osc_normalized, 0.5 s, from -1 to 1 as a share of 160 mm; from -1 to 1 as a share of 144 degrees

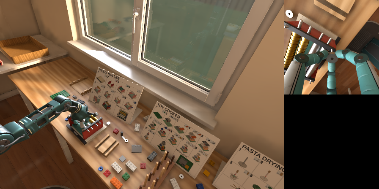R 453 52 154, 0 0 -100, -100 -2 0, 19, tips 0 -17 152, 16 9 152, -15 9 152. Base. Camera 181 -530 918, 63 43 -64, 63 -77 10

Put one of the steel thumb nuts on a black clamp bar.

[0.008, 0.001, -0.071, 0.000, 0.000, 0.000, 0.94, 0.000, 0.000, 0.000, 0.000, 0.000, 0.000, -0.006, 0.000, 0.005, 0.000, 0.000, 0.000]
